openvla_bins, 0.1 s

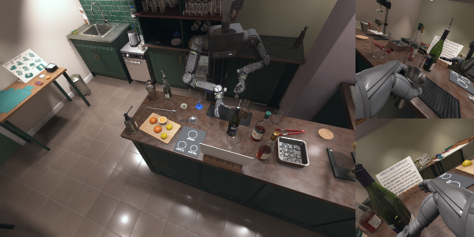R 350 -45 1233, 58 77 -25, -81 50 -31, 81, tips 13 -22 97, 18 101 97, 3 102 98, -11 102 95, -24 98 78. L 492 -226 1400, -69 70 17, -52 -64 57, 5, tips 12 -28 104, 19 -47 105, 5 -43 104, -9 -35 47, -18 -35 43. Base. Camera 1141, -10 -61 -79

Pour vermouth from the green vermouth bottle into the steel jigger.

132 131 126 128 128 129 255 128 128 128 128 128 128 128 128 128 128 128 128 128 128 128 128 128 128 128 128 128 0 128 128 128 128 128 128 128 128 128 128 128 128 128 128 128 128 128 128
